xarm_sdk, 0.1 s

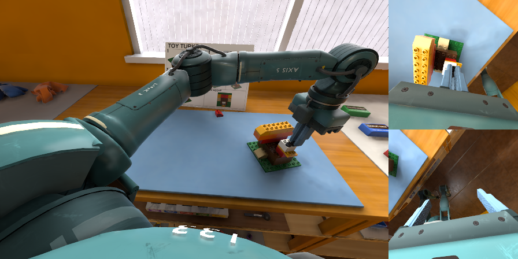R 358 -319 301, 0 0 -100, 0 -100 0, 110. L 509 1 117, 0 0 -100, -65 -76 0, 8. Base. Head 38 41. Camera 95 52 415, 59 46 -66, 61 -79 0
right.set_servo_cartesian([358.5, -319.1, 300.6, -180.0, 0.0, 0.0])
right.set_gripper_position(850)
left.set_servo_cartesian([508.7, 1.1, 117.1, 179.9, 0.2, -40.4])
left.set_gripper_position(58)
base.move(0.0, 0.0, 0.0)
head.move(37.8, 41.2)

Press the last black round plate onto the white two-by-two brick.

right.set_servo_cartesian([358.9, -319.2, 300.3, -180.0, 0.0, 0.0])
left.set_servo_cartesian([508.7, 1.0, 116.1, 179.8, 0.1, -40.4])
left.set_gripper_position(2)
